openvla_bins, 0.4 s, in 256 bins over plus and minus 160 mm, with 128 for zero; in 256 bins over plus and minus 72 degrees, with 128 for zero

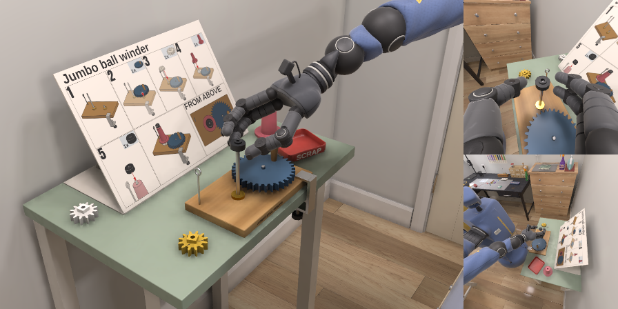R 23 -26 1026, -75 64 -13, -50 -44 74, 52, tips 0 -38 177, 15 36 178, -15 36 178. Base. Camera 651, -1 -86 -51

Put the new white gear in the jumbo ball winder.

128 130 129 113 115 150 86 128 128 128 128 128 128 128 128 128 128 128 128
